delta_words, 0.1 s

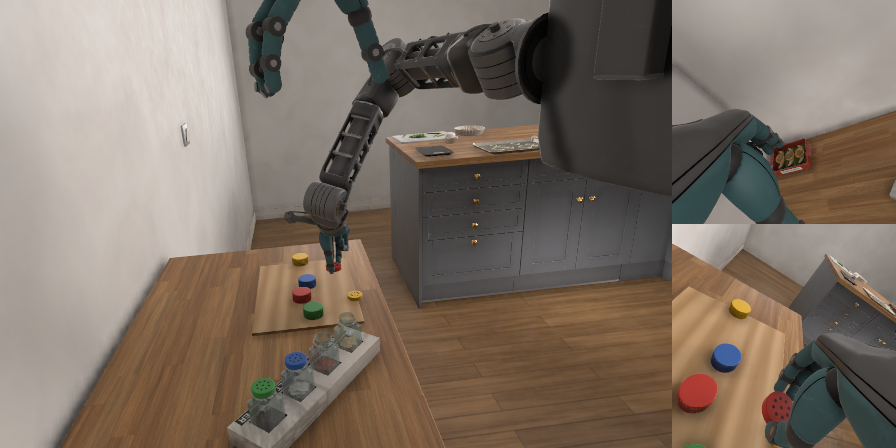R -38 478 1016, 0 100 1, 16 -1 99, 31, tips 15 23 124, 24 69 125, 6 69 126, -10 42 56. L -11 17 448, 0 100 0, 90 0 44, 96, tips 15 12 123, 21 -106 124, 4 -106 125, -13 -107 122. Base. Camera 591, -2 35 94, 100 6 0

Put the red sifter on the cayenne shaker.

R left 4 up 8 near 59 tipaway 0 close 15t501512497i500495499m500495498r500499500 L right 0 B500500500
